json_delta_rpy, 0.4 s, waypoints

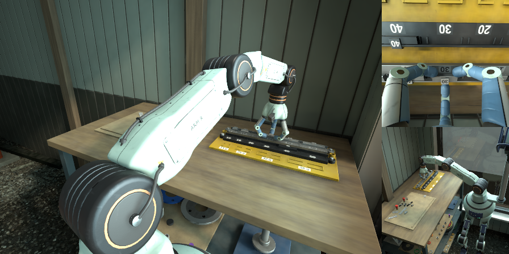R -181 -676 28, 1 0 -100, 87 -50 1, 33, tips 0 -24 132, 21 12 132, -21 12 132. Base. Camera -267 171 414, 43 -81 -40, -88 -47 0

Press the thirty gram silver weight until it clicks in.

{"arm": {"position": {"x": -1.0, "y": -7.3, "z": 17.9}, "grip": 0.17, "thumb": {"thumb_x": 0.0, "thumb_y": 4.6, "thumb_z": 0.4}, "index": {"index_x": -3.9, "index_y": -2.4, "index_z": 0.4}, "middle": {"middle_x": 4.0, "middle_y": -2.0, "middle_z": 0.0}}, "base": {"forward": -0.2, "left": 0.0, "turn_left": 0.0}}
